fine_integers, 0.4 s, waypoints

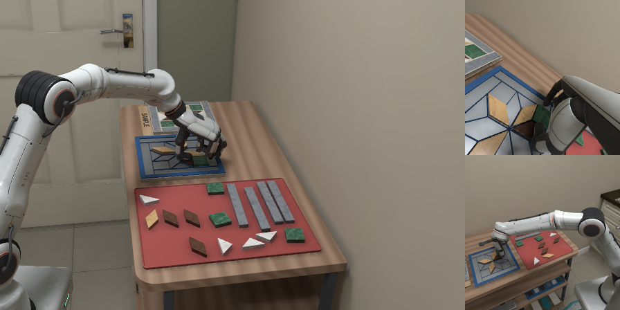R 486 588 23, 0 0 -100, 98 21 0, 29, tips 24 32 154, 24 101 157, 9 64 89, -14 61 80, -31 59 72. Base. Camera 520 -858 891, 4 86 -50, 100 -1 6
48638,58843,2305,19780,24407,30,2907,2376,3218,15431,2363,10087,15674,922,6424,8865,-1419,6137,7959,-3118,5926,7205,0,0,0

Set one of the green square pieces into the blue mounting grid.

48660,58664,3435,19778,24406,33,2921,2276,3118,15531,2367,10095,15669,923,6224,9365,-1318,6037,8159,-3118,5826,7405,-3,-5,0
